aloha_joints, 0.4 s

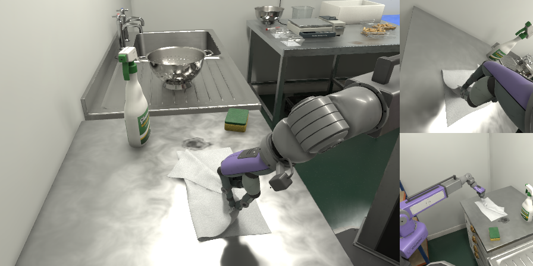R joints 21 90 134 -34 -75 69, 651 -326 960, 0 0 -100, 9 -100 0, 0, tips 15 42 120, 17 56 121, 7 33 70, -8 28 65, -16 31 57. Torso joints 659. Camera 1021 -112 1379, -66 -54 -52, -63 78 -1
[0.362, 1.575, 0.134, -0.591, -1.307, 1.197, 0.00, 0.015, 0.042, 0.120, 0.017, 0.056, 0.121, 0.007, 0.033, 0.070, -0.008, 0.028, 0.065, -0.016, 0.031, 0.057, 0.659]

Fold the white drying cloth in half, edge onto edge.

[0.341, 1.525, 0.104, -0.569, -1.194, 1.109, 0.00, 0.016, 0.052, 0.116, 0.019, 0.042, 0.116, 0.007, 0.033, 0.069, -0.008, 0.028, 0.064, -0.016, 0.031, 0.058, 0.659]
